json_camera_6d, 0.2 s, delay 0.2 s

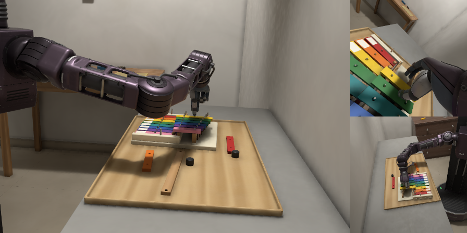R 67 -22 1257, -2 96 27, 9 -27 96, 37, tips 13 12 104, 20 62 106, 5 62 106, -9 34 55, -18 32 49. Base. Camera 401, 4 -96 -27
{"arm": {"position": [0.067, -0.022, 1.257], "rotation": [-0.996, -0.046, 0.079, 0.089, -0.270, 0.959], "gripper": 0.037, "thumb": [0.013, 0.012, 0.104], "index": [0.020, 0.062, 0.106], "middle": [0.005, 0.062, 0.106], "ring": [-0.009, 0.034, 0.055], "little": [-0.018, 0.032, 0.049]}, "base": [0.000, 0.000, 0.000]}

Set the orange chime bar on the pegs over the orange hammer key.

{"arm": {"position": [0.036, -0.017, 1.190], "rotation": [-0.955, 0.059, -0.290, -0.295, -0.272, 0.916], "gripper": 0.033, "thumb": [0.013, 0.016, 0.104], "index": [0.020, 0.062, 0.105], "middle": [0.005, 0.062, 0.106], "ring": [-0.009, 0.034, 0.055], "little": [-0.018, 0.033, 0.050]}, "base": [0.000, 0.000, 0.000]}
